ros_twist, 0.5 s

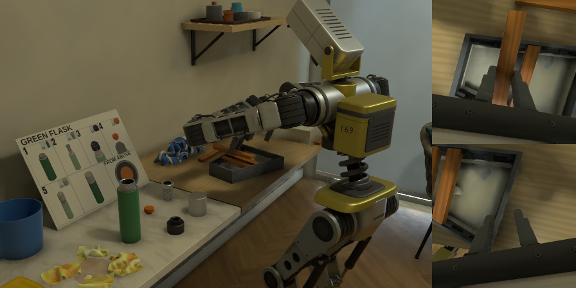R 416 -61 892, 28 22 -93, 63 -77 1, 33. L 410 126 880, 40 9 -91, 22 -98 0, 25. Base. Camera -852 1203 1491, 74 -58 -34, -62 -79 0

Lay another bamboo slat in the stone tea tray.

right_twist: {linear: {x: 0.017, y: -0.227, z: -0.004}, angular: {x: -0.05, y: 0.05, z: 0.71}}
right_gripper: {position: 0.033}
left_twist: {linear: {x: 0.015, y: -0.221, z: -0.006}, angular: {x: 0.00, y: -0.01, z: -0.11}}
left_gripper: {position: 0.000}
cmd_vel: {linear: {x: 0.000, y: 0.000}, angular: {z: 0.000}}
